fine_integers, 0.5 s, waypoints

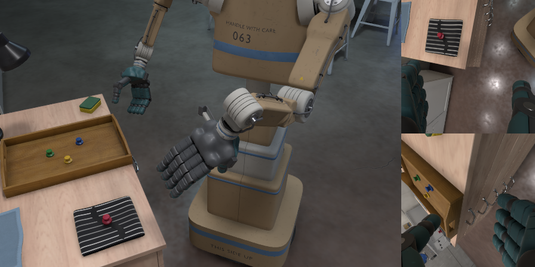R 90 -583 62, 76 -1 -65, -59 40 -70, 100, tips 0 -64 180, 43 62 184, 14 62 184, -14 62 184, -43 62 184. L 615 -17 285, 3 -43 -90, -80 53 -28, 156, tips 0 97 180, 43 -93 183, 14 -93 183, -14 -93 183, -43 -93 183. Camera 1359 293 1035, -74 -30 -61, -37 93 0
8999,-58254,6208,-12864,19689,-6014,10015,0,-6443,18035,4273,6152,18351,1424,6152,18351,-1424,6152,18351,-4273,6152,18351,61495,-1679,28470,13033,-25945,6100,15640,0,9663,18022,4273,-9340,18342,1425,-9340,18342,-1425,-9340,18342,-4273,-9340,18342

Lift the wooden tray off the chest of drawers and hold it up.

8852,-57996,5795,-13246,19696,-6039,10078,0,-6475,18037,4273,6197,18392,1424,6197,18392,-1424,6197,18392,-4273,6197,18392,61516,-1729,28445,13029,-25947,6120,15640,0,9662,18022,4273,-9340,18342,1424,-9340,18342,-1425,-9340,18342,-4273,-9340,18342
